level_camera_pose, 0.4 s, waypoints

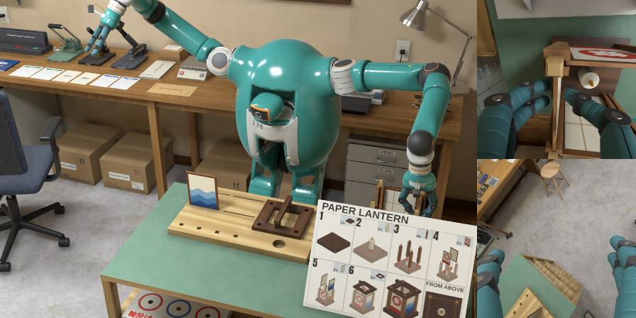R -499 696 1895, -51 75 -42, -33 28 90, 126, tips 0 -75 146, 12 74 147, -12 74 147. L 494 1049 1439, 9 100 1, -92 8 39, 16, tips 0 17 146, 12 -16 147, -12 -16 147. Base. Camera 1221, -1 51 86, 100 3 0
R375674724449575458467528590126t500500500i500500500m500500500 L623762610509600501408508539016t500500500i500500500m500500500 B500500500

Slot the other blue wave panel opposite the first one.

L623758610509600501408508539018t500501500i500499500m500499500
